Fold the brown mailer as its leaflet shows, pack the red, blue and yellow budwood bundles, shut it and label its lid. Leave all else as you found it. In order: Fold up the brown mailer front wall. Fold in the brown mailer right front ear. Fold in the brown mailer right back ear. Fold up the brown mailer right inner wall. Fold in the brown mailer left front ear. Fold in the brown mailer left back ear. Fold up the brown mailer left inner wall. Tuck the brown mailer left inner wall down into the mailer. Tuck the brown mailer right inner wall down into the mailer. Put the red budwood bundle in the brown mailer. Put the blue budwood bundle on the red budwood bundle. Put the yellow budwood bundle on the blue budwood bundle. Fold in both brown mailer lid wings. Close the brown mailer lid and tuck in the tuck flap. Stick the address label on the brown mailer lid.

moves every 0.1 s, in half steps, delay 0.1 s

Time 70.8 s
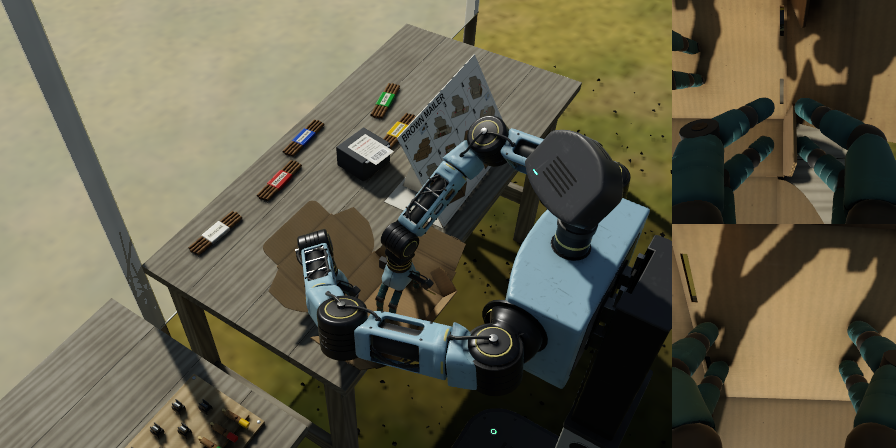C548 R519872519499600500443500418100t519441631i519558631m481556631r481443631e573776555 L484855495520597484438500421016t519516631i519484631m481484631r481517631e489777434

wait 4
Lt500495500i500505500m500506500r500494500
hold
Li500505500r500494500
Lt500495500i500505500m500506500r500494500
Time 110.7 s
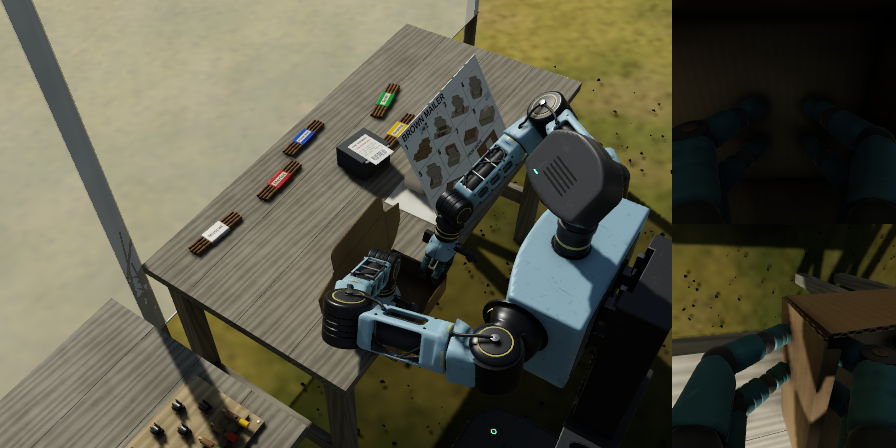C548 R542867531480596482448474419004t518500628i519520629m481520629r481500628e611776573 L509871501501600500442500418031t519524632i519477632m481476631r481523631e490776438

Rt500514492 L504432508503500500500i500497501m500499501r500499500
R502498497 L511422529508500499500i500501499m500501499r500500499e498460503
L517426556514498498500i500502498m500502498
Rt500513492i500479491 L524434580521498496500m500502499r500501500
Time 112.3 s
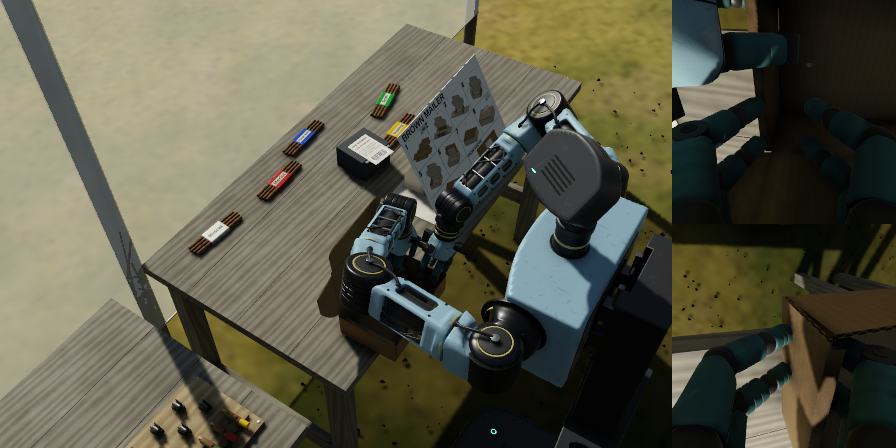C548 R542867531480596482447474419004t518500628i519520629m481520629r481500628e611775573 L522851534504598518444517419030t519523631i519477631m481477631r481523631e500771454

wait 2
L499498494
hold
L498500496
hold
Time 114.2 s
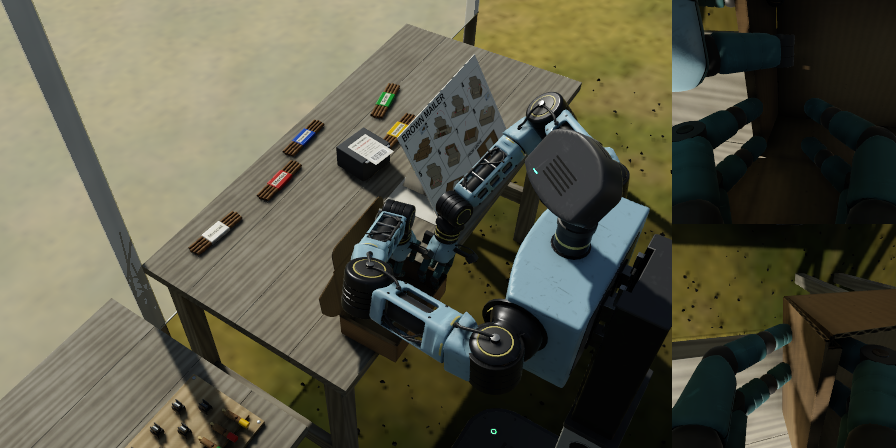C548 R542869531480596482447474419004t518500628i519520629m481520629r481500627e610776573 L521855533505598519444519419031t519523631i519476630m481477631r481523631e500774453

R498512499 L498530496i500502502
R498514499 L498532496
R498516499r500521485 Li500502503
Rt501510494i500478490 Li500502504
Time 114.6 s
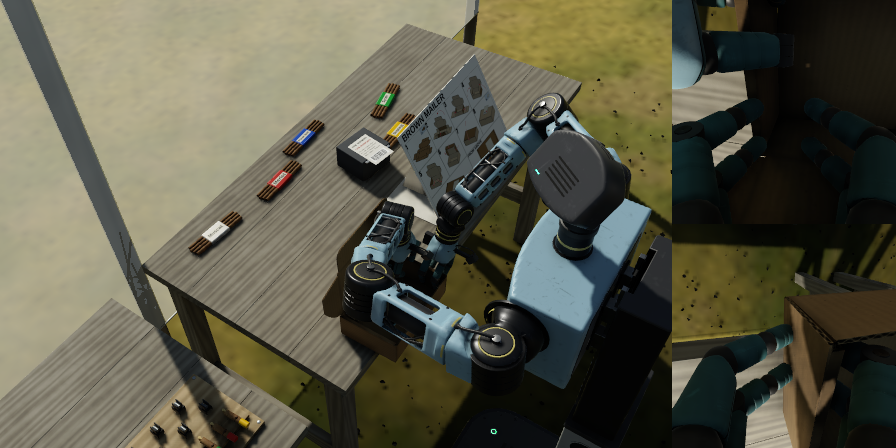C548 R542869531479596482447474419004t518501627i519521629m481521629r481501626e610777573 L521855533506598520444520420030t519523631i519477629m481477631r481523631e500775453

L498522496
R498510499 L498510496
R498506499t500512493i500476490m500475489 L498484499i500501504
R498502499 L498462499
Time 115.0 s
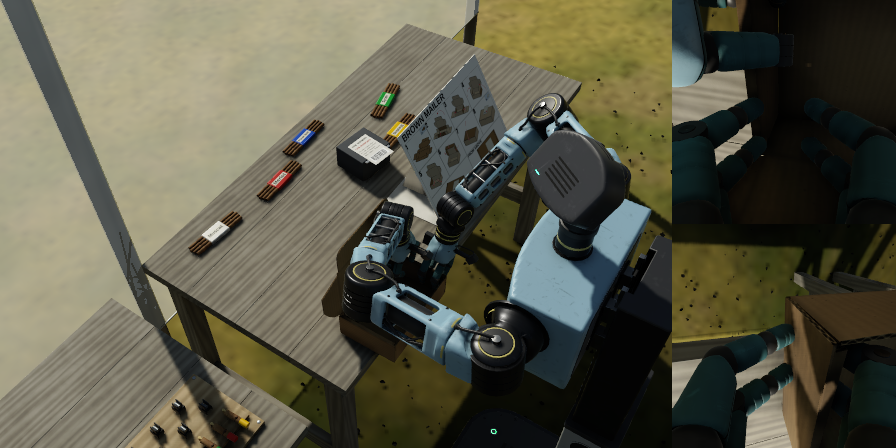C548 R542869531479596482447473419004t519502626i519521629m481521629r481502626e610777573 L521854533506598519444519419030t519523631i519477632m481477631r481523631e500774453

R498500499 L500460500
Li500500499
Li500499498
Li500499498
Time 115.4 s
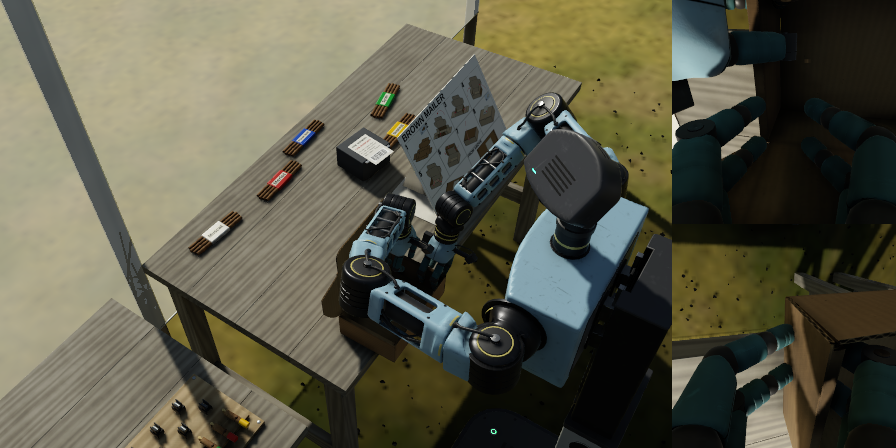C548 R542869531480596482448474419004t518502627i519521629m481521629r481501626e610777573 L521850533504598518444517419029t519523631i519478633m481477631r481523631e500771453

hold
hold
L505482458e478474473
L507466419e456458443
L492460390498496499500e447450418
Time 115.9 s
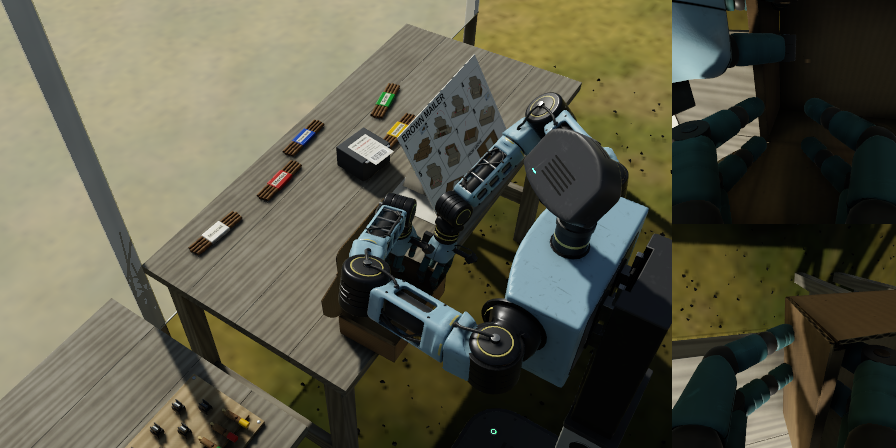C548 R542869531480596482448474419004t518502627i519521629m481521629r481502626e610776573 L522847528504598518443517419030t519523631i519477631m481477631r481523631e496768449

L472464382496492499500
R496502499 L454470383493490499500
R489502501 L443476387491488498500
R474502505500496500500 L438478388491488498500
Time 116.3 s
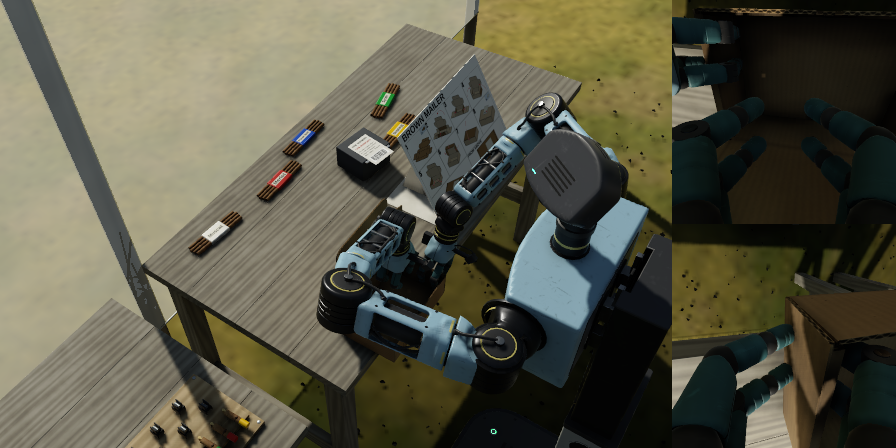C548 R542869531480596482448474419004t518502627i519521629m481521629r481502626e610777573 L516842511503599517447516417030t519523631i519477631m481477631r481523631e488761432

R461502508500494500500 L435480388490486500500e477480393
R447502512500492500500 L435480388490486500500e485478395
R439502516500492500500 L434480390490486500500e492484393
R431502517500490500500 L434480390491488498500e501488392
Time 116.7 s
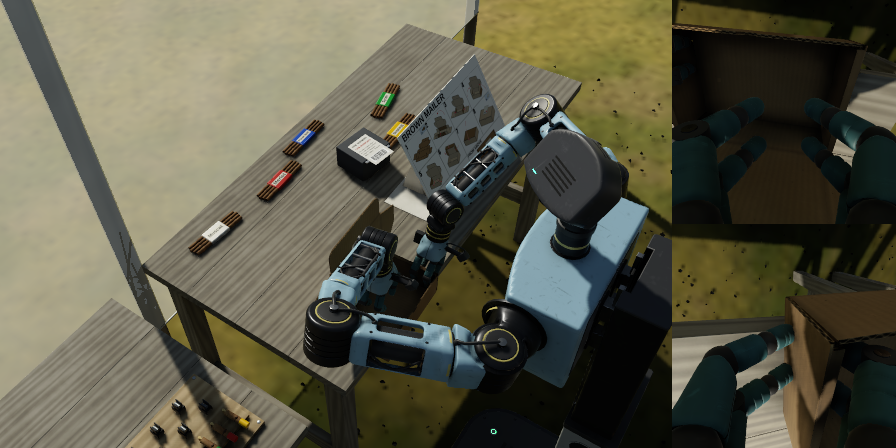C548 R533869533481596481451474417004t518502627i519521629m481521629r481502626e604777571 L503838490502599512455512412030t519523631i519477631m481477631r481523631e484758413

R425502518502490501500 L434480390490488500500e508490389
R422502518502490501500 L435480388492488501500e515496393
R423502521502490501500 L436480390492486501500e521500398
R424502519500490500500 L436480390492486501500
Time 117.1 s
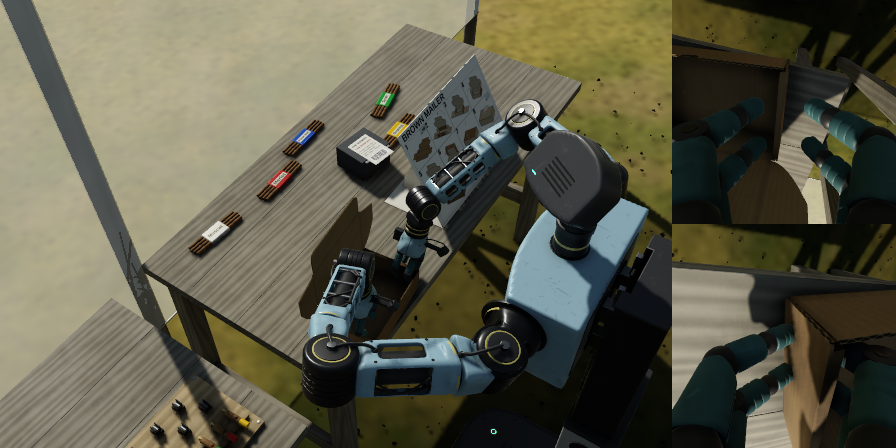C548 R522869536482596480456474414004t518502627i519521629m481521629r481502626e594779568 L493835473501600509460508409030t519523631i519477631m481477631r481523631e486757393

R430502519500490500500 L434480390490486500500
R438502515500492500500 L435478391490486500500
R447502512502492501500 L435478391490486500500
R460502509 L436480390492488501500
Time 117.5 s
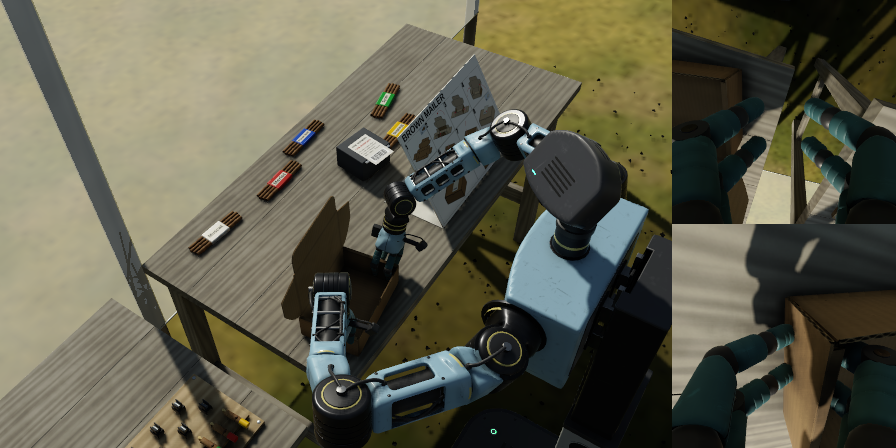C548 R510869540483596479461474412004t518502627i519521629m481521629r481502626e586782563 L481831454500600504468504405030t519523631i519477631m481477631r481523631e492759376

R472502506 L440480395492488501500
R486502505500498500500 L459486425
L479492461
L493498489497498500500
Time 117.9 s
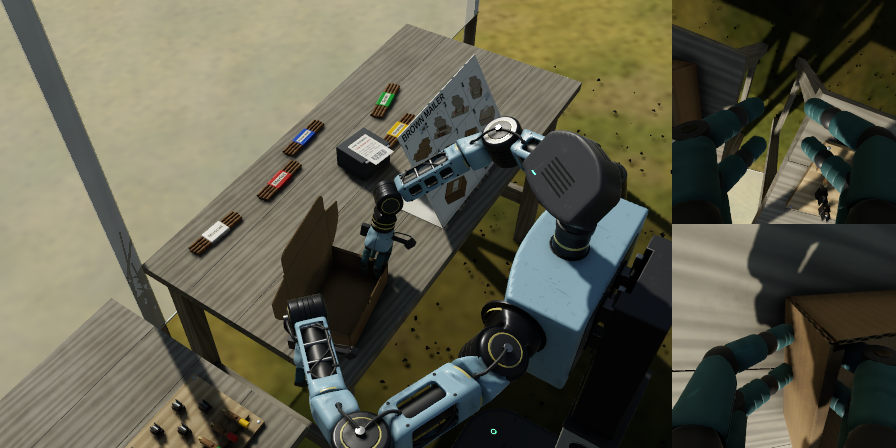C548 R505869540484596479463474411004t518502627i519521629m481521629r481501626e583783561 L471828439500600501474501403030t519523631i519477631m481477631r481523631e498762367

L498498499
hold
hold
hold
hold
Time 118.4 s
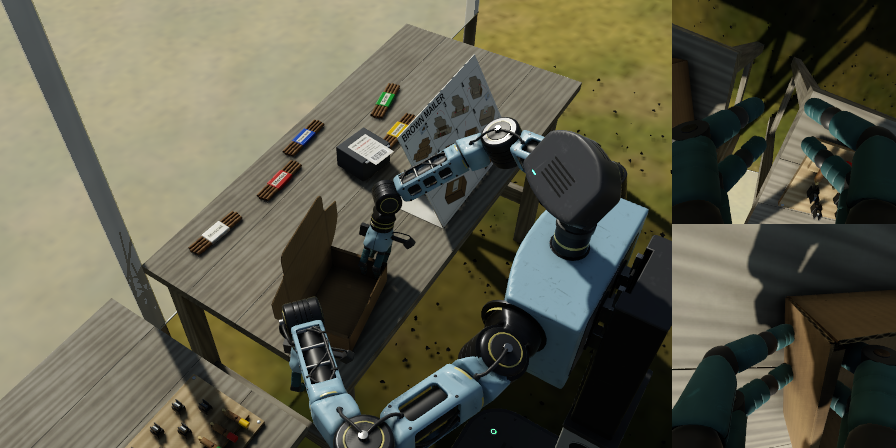C548 R505869541484596479463474411004t518502627i519521629m481521629r481502626e583783561 L471828438500600500474500403030t519523631i519477631m481477631r481523631e498762367

L503498502
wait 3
R501500498t500509494i500481493m500481492r500516489 L503500502
R499498494t500503498i500494498m500493498r500506497
R497496490t500499500i500501500m500501500r500499500
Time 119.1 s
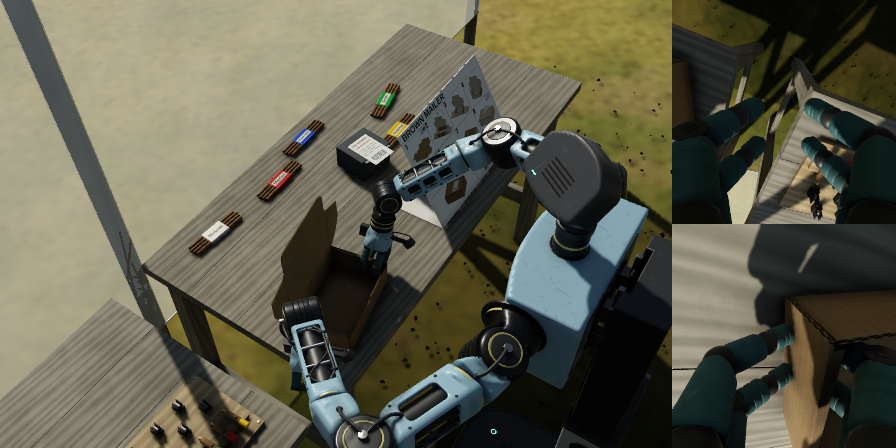C548 R505869540484596479463474411004t518501627i519522629m481521629r481501626e583783561 L471828438500600500474500403030t519523631i519477631m481477631r481523631e498762367

R499494489t500497500i500503500m500503500r500497500e491492495
R499494489t500495500i500505500m500504500r500495500
R500492490t500481503i500512501m500512501r500479503
Rt500479503i500513501r500475503 L503498500
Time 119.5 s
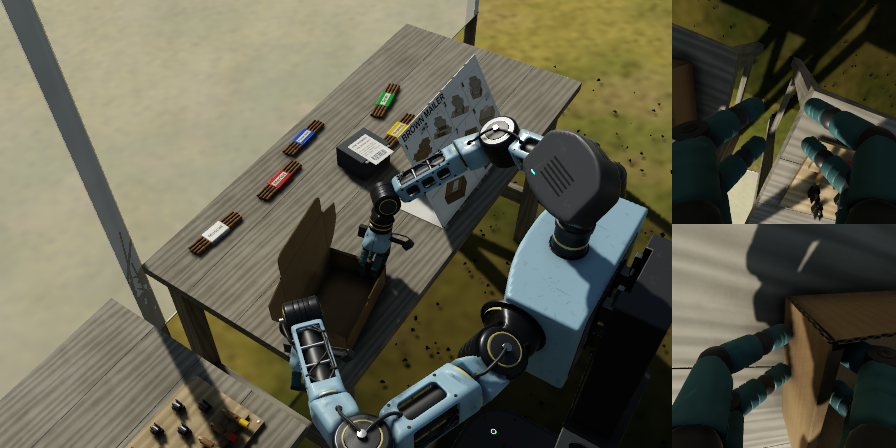C548 R504868538484596479463474411024t518490628i519529630m481529630r481490628e582782560 L471828438500600500474500403030t519523631i519477631m481477631r481523631e498762367

Rt500482503i500506501m500506501r500481503
Ri500499501m500498501r500491502
Rt500496501i500493500m500493500
Ri500491501m500492501r500499501
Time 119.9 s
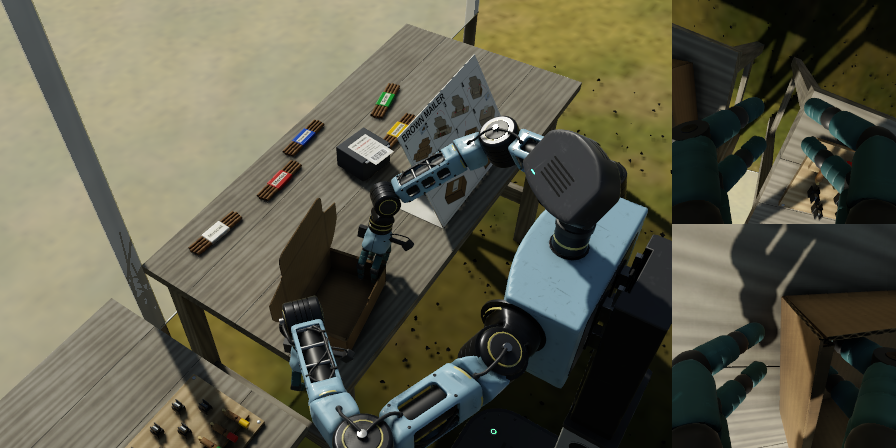C548 R504868538484596479463474411038t518477631i519531631m481529631r481477631e581782560 L471828438500600500474500403030t519523631i519477631m481477631r481523631e498762367

Ri500492500m500494500
hold
hold
R504498501i500499500
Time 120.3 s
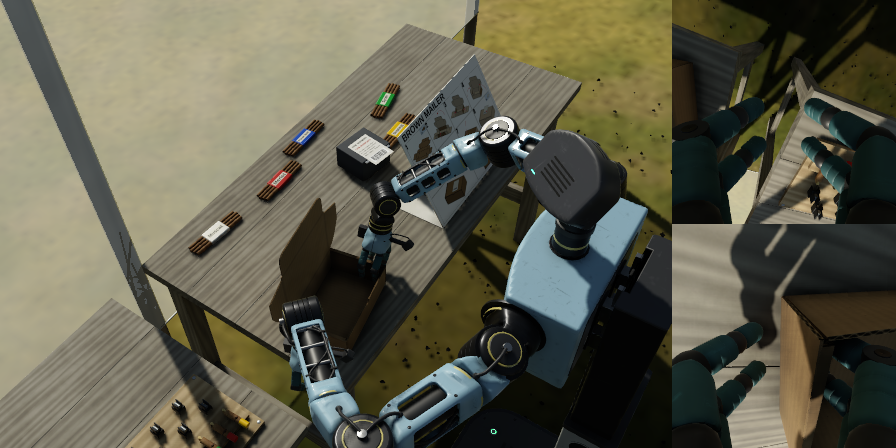C548 R504868538484596479463474411032t518476631i519524631m481525631r481476631e582782560 L471828438500600500474500403030t519523631i519477631m481477631r481523631e498762367

hold
R504498501
hold
hold
R509468507t500489500i500511500m500511500r500489500
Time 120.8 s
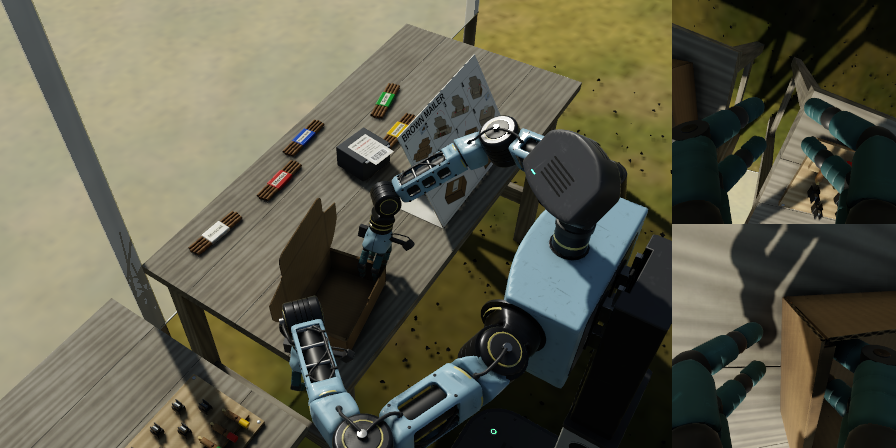C548 R504868538484596479463474411032t518476631i519524631m481525631r481476631e582782560 L471828438500600500474500403030t519523631i519477631m481477631r481523631e498762367

R513434513t500483500i500517500m500516500r500483500
R513402515
R513388513500502500500t500491500m500510500e526442525
R516388515500518497500e526438522
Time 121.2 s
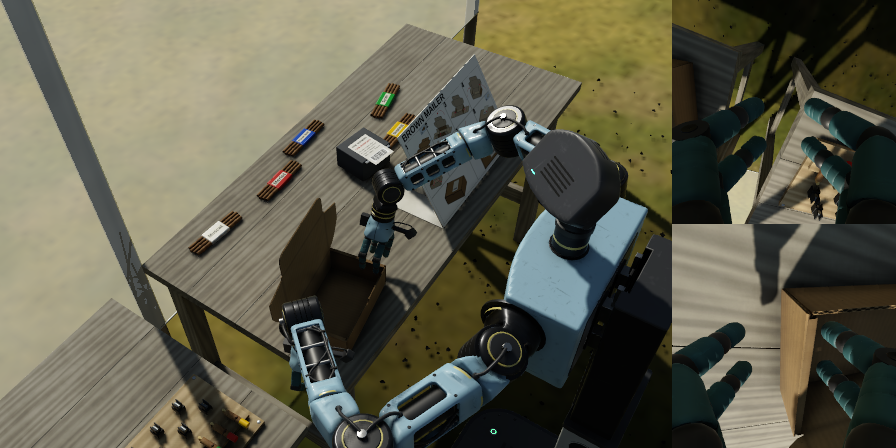C548 R506851541483596480462474411064t518460631i519540631m481540631r481460631e586774565 L471828438500600500474500403030t519523631i519477631m481477631r481523631e498762367

R521400519499536494500
R529428525497554490500
R535456530497566488500
R537474534497574488500
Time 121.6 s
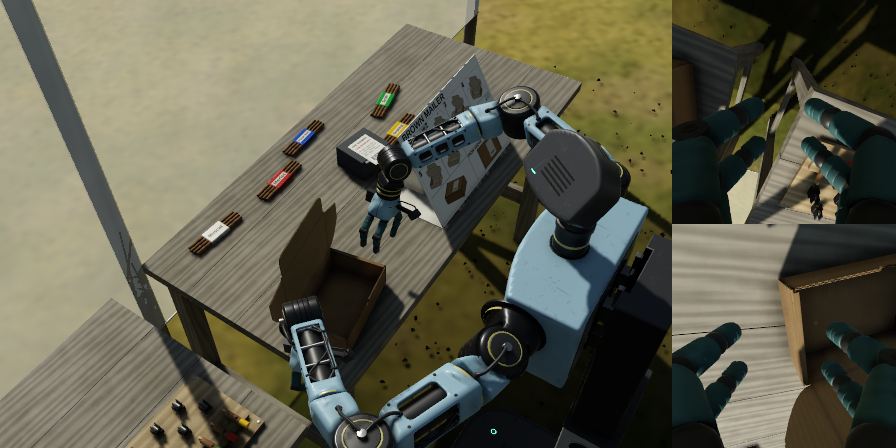C548 R510840545482597483438476425066t518459631i519541631m481541631r481460631e592766568 L471828438500600500474500403030t519523631i519477631m481477631r481523631e498762367

R537482534497576488500
R537482534500576487500e524474508
R539484535500578487500
R539482535500578487500
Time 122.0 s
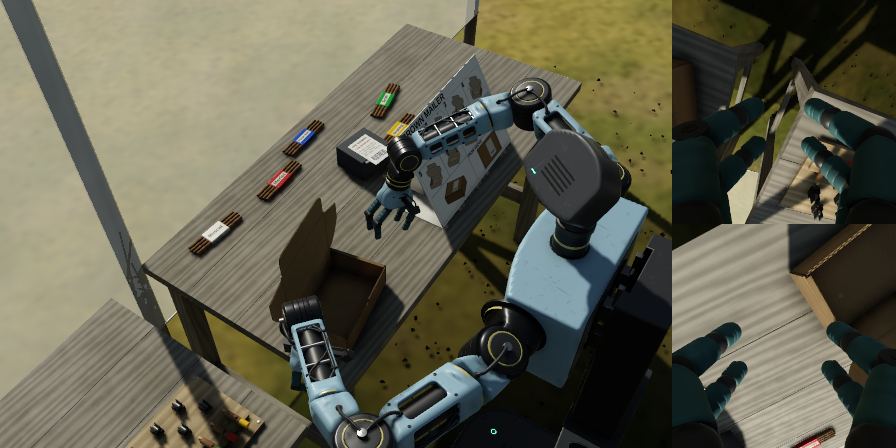C548 R516837551483598491410481461066t518459631i519541631m481541631r481460631e598762570 L471828438500600500474500403030t519523631i519477631m481477631r481523631e498762367

R537484534497578488500
R537484534497576488500
R537484534498576486500
R537484534498576486500e516482502
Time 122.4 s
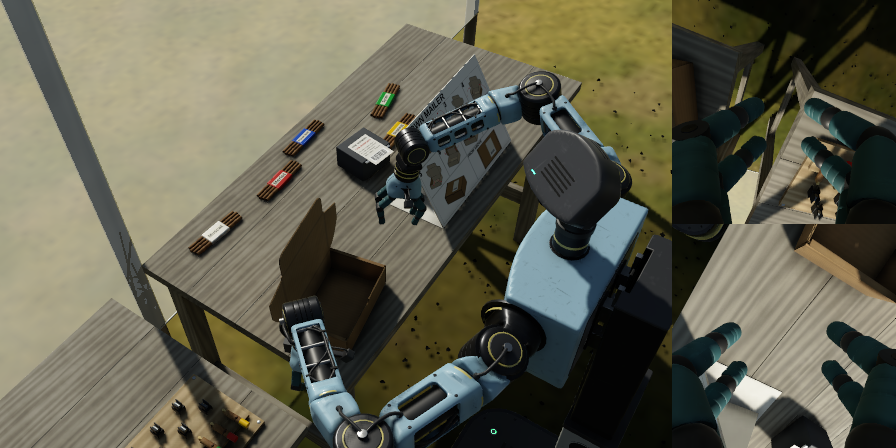C548 R523834558489599497401489512066t518459631i519541631m481541631r481459631e602760572 L471828438500600500474500403030t519523631i519477631m481477631r481523631e498762367

R537482534500578487500
R536482535500578487500
R537482537500576487500
R537484537500576487500
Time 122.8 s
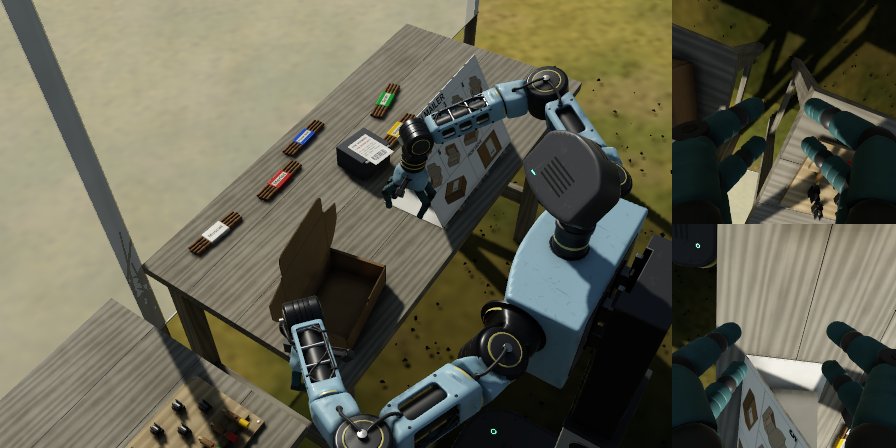C548 R529831563495600500414496551066t518459631i519541631m481541631r481459631e606757572 L471828438500600500474500403030t519523631i519477631m481477631r481523631e498762367

R534484534499572489500
R526488522499552492500
hold
R506498502
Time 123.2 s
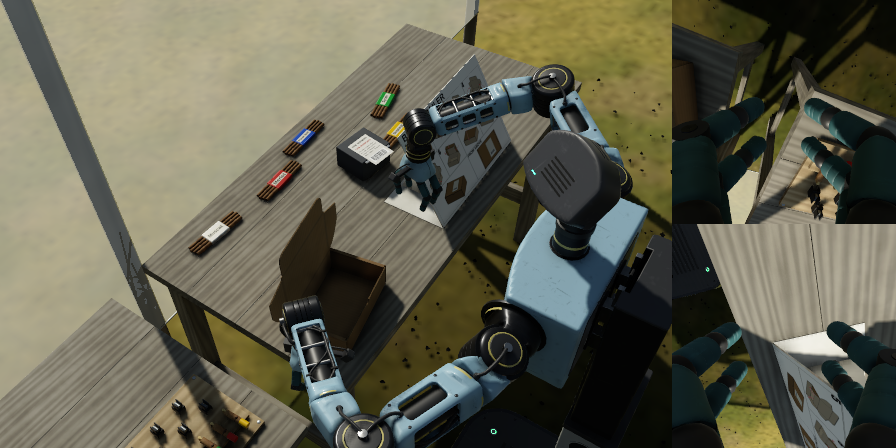C548 R534829567500600500436500577066t518459631i519541631m481541631r481460631e608757573 L471828438500600500474500403030t519523631i519477631m481477631r481523631e498762367

hold
hold
hold
hold
B502496505
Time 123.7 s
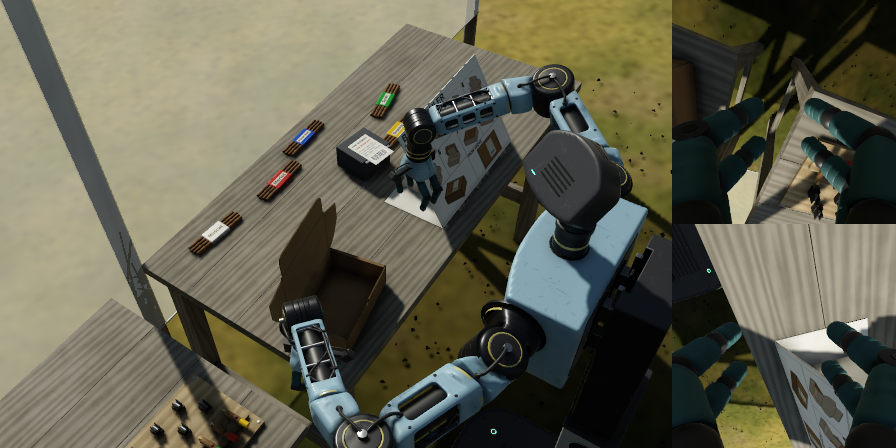C548 R533829567500600500436500577066t518459631i519541631m481541631r481460631e608757573 L471828438500600500474500403030t519523631i519477631m481477631r481523631e498762367

B506488514
B511479524
B515471533
B519463541
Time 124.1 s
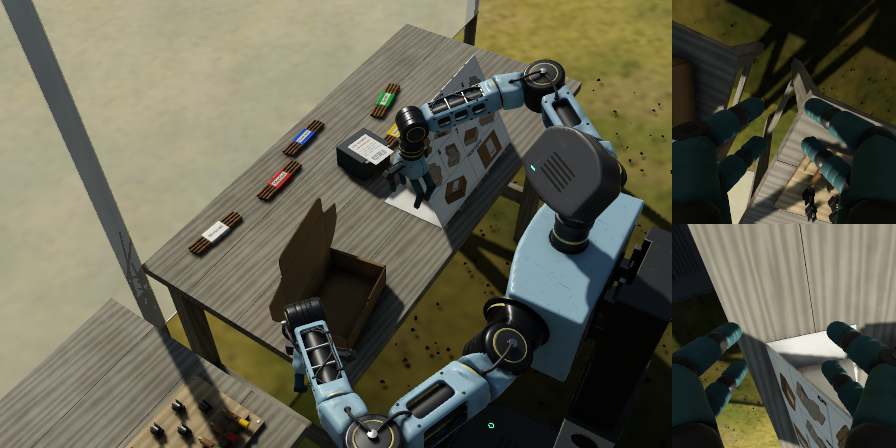C548 R527829571500600500431500572066t518459631i519541631m481541631r481460631e601757582 L473828438500600500481500402030t519523631i519477631m481477631r481523631e505762370

B522457549
B526452555
B529448560
B531444565
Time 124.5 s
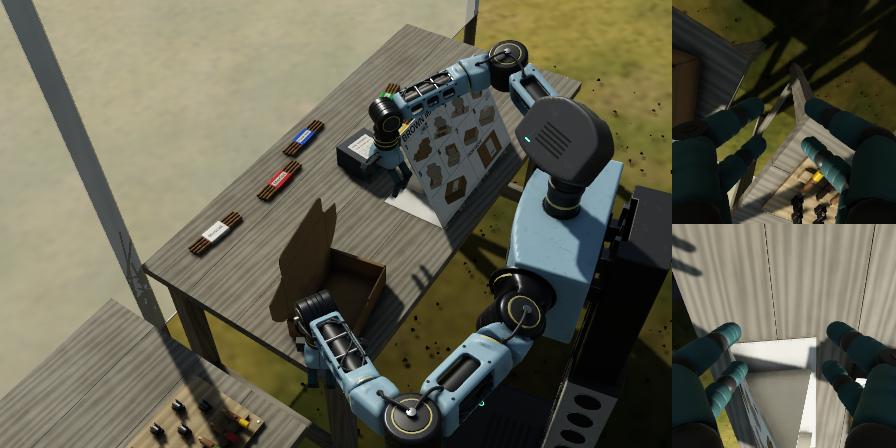C548 R509829581500600500420500560066t518459631i519541631m481541631r481460631e580757604 L478828441500600500497500400030t519523631i519477631m481477631r481523631e521762379

B532442568
B533441569
B533441568
B532443567
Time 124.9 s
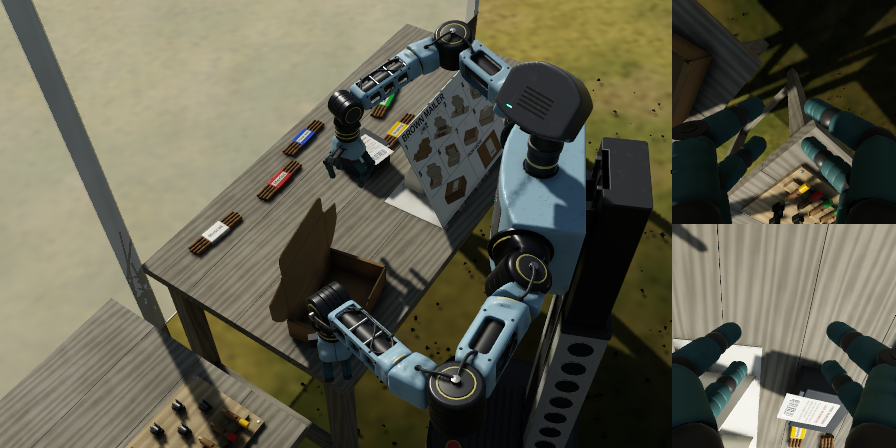C548 R482829590500600500408500539066t518459631i519541631m481541631r481460631e550757626 L485828447500600500521500402030t519523631i519477631m481477631r481523631e539762393

B530446564
B528449559
B525453554
B522459547
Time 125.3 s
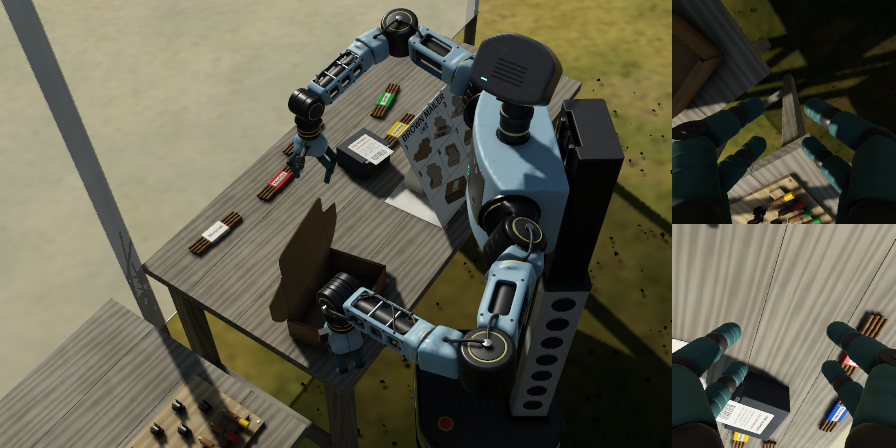C548 R463830592500600500403500524066t518459631i519541631m481541631r481460631e520757639 L488828450500600500536500407030t519523631i519477631m481477631r481523631e552762409

B518466539
B513473530
B509481522
B505490512
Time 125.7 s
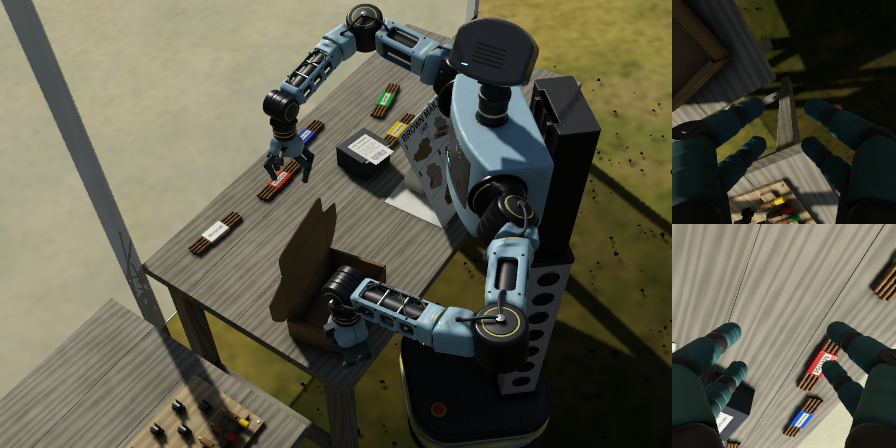C548 R451830591500600500401500514066t518459631i519541631m481541631r481460631e504757644 L490828453500600500545500411030t519523631i519477631m481477631r481523631e558762418

hold
hold
hold
hold
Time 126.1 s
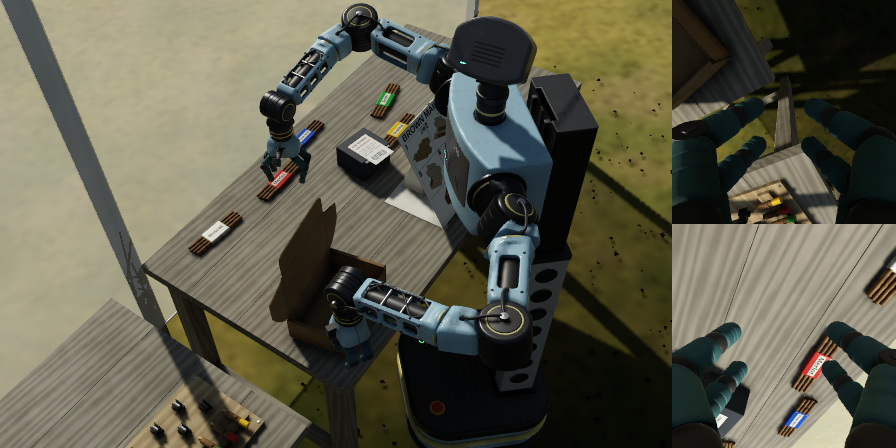C548 R451829590500600500401500514066t518459631i519541631m481541631r481460631e503757644 L491828453500600500546500411030t519523631i519477631m481477631r481523631e558762418

hold
R488524541500512500500
R478546577500524500500
R469562605500534500500
